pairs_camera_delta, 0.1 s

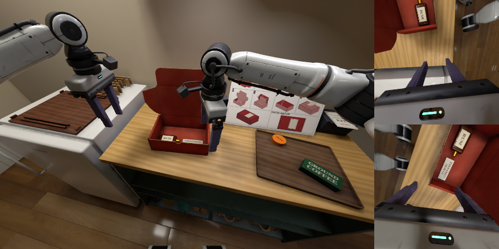R 78 34 470, 4 70 71, -12 -70 70, 126. L -271 -27 459, 0 73 69, -12 68 -72, 60. Base. Head 0 43. Camera 458, 0 -73 -69

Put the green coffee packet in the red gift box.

R: position x=+52 y=+11 z=-10 rotation rx=+0.0 ry=-2.6 rz=-3.8 | L: position x=+0 y=+0 z=+0 rotation rx=+0.0 ry=-0.1 rz=+0.1 | base forward=+0 left=+0 turn_left=+0.0
